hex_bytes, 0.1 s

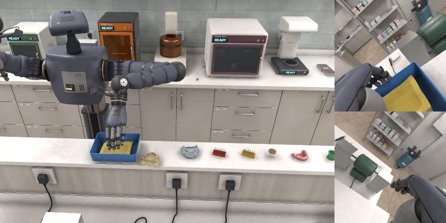R -622 491 911, 0 100 0, -5 0 -100, 96, tips 15 -12 123, 21 106 124, 4 106 125, -13 107 122, -28 104 102. L -212 704 855, -1 99 -16, 5 16 99, 80, tips 15 1 125, 21 -94 126, 4 -94 126, -13 -94 122, -28 -95 107. Camera 1026, 0 55 83, 100 0 0

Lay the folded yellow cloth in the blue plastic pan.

8008008008008008000008008008008008008008008008008008008008008008007D77FF78F7968077FA2A3800800800800800800800800800800800800800800800
